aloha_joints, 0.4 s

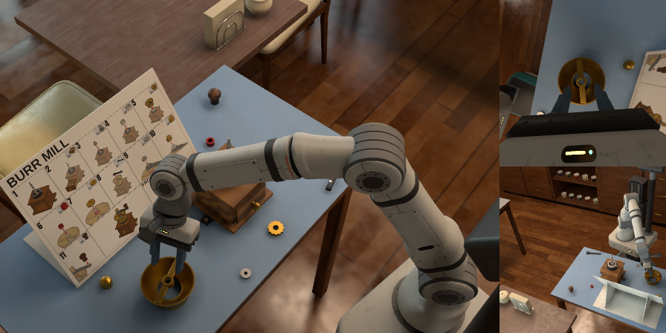R joints -41 26 89 20 62 -87, 449 431 105, -15 28 -95, 88 48 0, 44. Torso joints 329. Camera -115 705 1245, 45 -40 -80, -65 -76 1
[-0.719, 0.455, 1.559, 0.353, 1.079, -1.512, 0.40, 0.329]

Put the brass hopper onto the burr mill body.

[-0.736, 0.484, 1.597, 0.367, 1.014, -1.531, 0.40, 0.329]
